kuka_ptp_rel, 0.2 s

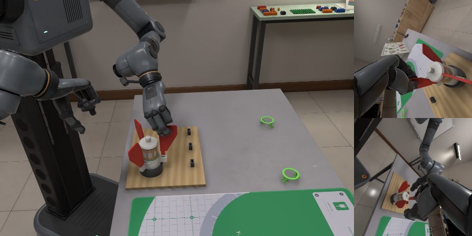R joints -19 95 -3 119 -45 50 71, 394 -234 1022, 31 16 -94, -19 98 11, 35, tips 16 11 123, 27 81 125, 6 43 75, -13 40 67. L joints 31 27 -63 110 11 -59 8, 509 -68 912, 39 11 -92, -42 91 -7, 0, tips 17 -38 123, 24 -53 125, 6 -53 124, -13 -42 56. Torso joints 721. Camera 888 -680 1426, -40 73 -55, 89 46 -4

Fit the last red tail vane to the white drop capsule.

R: PTP_REL {A1 0.13, A2 0.02, A3 -0.12, A4 -0.01, A5 0.01, A6 -0.01, A7 0.01}
R: GRIP(34.5)
L: PTP_REL {A1 0.15, A2 -0.04, A3 -0.18, A4 -0.45, A5 0.41, A6 0.30, A7 -0.36}
